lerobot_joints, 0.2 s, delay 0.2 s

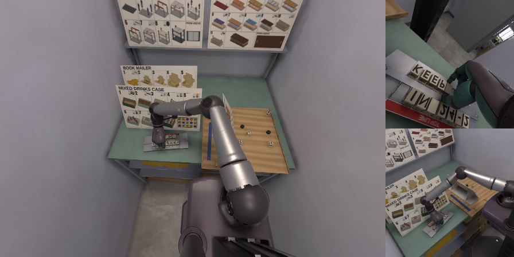R joints -16 87 56 59 144 -84 52, 400 360 38, 0 1 -100, -99 -12 0, 17, tips 15 24 125, 16 67 126, 6 45 63, -10 43 56, -22 42 51. Torso joints 820. Base. Head 3 57. Camera 13 159 842, 54 2 -84, 5 -100 0
{"j1.pos": -15.7, "j2.pos": 86.9, "j3.pos": 56.0, "j4.pos": 59.2, "j5.pos": 144.4, "j6.pos": -83.5, "j7.pos": 52.0, "grip.pos": 18, "thumb_x.pos": 15.0, "thumb_y.pos": 24.0, "thumb_z.pos": 124.5, "index_x.pos": 15.9, "index_y.pos": 66.8, "index_z.pos": 125.7, "middle_x.pos": 6.2, "middle_y.pos": 44.9, "middle_z.pos": 63.4, "ring_x.pos": -10.0, "ring_y.pos": 43.4, "ring_z.pos": 55.9, "little_x.pos": -22.0, "little_y.pos": 42.1, "little_z.pos": 51.1, "t1.pos": 820.5, "forward.pos": 0.0, "left.pos": 0.0, "turn_left.pos": 0.0, "pan.pos": 2.8, "tilt.pos": 57.3}

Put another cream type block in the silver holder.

{"j1.pos": -15.5, "j2.pos": 85.5, "j3.pos": 56.5, "j4.pos": 60.0, "j5.pos": 144.7, "j6.pos": -84.6, "j7.pos": 52.1, "grip.pos": 17, "thumb_x.pos": 15.1, "thumb_y.pos": 24.5, "thumb_z.pos": 124.5, "index_x.pos": 15.1, "index_y.pos": 69.4, "index_z.pos": 125.8, "middle_x.pos": 6.3, "middle_y.pos": 43.8, "middle_z.pos": 72.8, "ring_x.pos": -10.0, "ring_y.pos": 40.7, "ring_z.pos": 63.0, "little_x.pos": -21.0, "little_y.pos": 39.6, "little_z.pos": 56.8, "t1.pos": 820.5, "forward.pos": -0.1, "left.pos": 0.2, "turn_left.pos": 0.0, "pan.pos": 2.7, "tilt.pos": 57.3}
